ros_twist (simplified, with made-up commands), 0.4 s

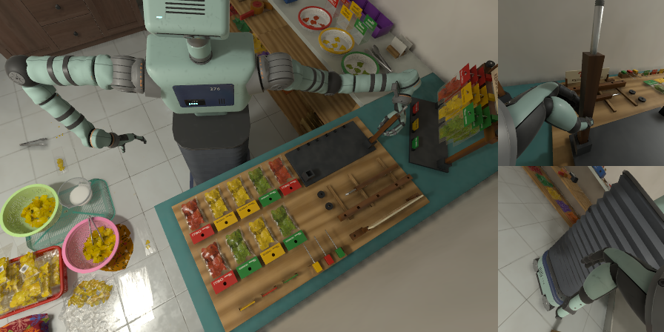R 62 -378 712, 1 0 -100, -50 87 -1, 81, tips 13 -10 103, 18 89 104, 3 90 105. L 168 686 926, 31 -67 -68, -90 -44 2, 14, tips 13 -26 104, 18 -51 105, 4 -52 105. Base. Camera 655 73 1749, -40 7 -91, 8 100 4

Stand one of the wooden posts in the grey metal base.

right_twist: {linear: {x: 0.000, y: 0.000, z: 0.000}, angular: {x: 0.00, y: 0.00, z: 0.00}}
right_gripper: {position: 0.081}
right_thumb: {thumb_x: 0.000, thumb_y: 0.000, thumb_z: 0.000}
right_index: {index_x: 0.000, index_y: 0.000, index_z: 0.000}
right_middle: {middle_x: 0.000, middle_y: 0.000, middle_z: 0.000}
left_twist: {linear: {x: 0.000, y: 0.000, z: 0.000}, angular: {x: 0.00, y: 0.00, z: 0.00}}
left_gripper: {position: 0.018}
left_thumb: {thumb_x: -0.007, thumb_y: 0.038, thumb_z: 0.010}
left_index: {index_x: 0.002, index_y: -0.026, index_z: 0.005}
left_middle: {middle_x: -0.001, middle_y: -0.015, middle_z: 0.004}
cmd_vel: {linear: {x: 0.000, y: 0.000}, angular: {z: 0.000}}
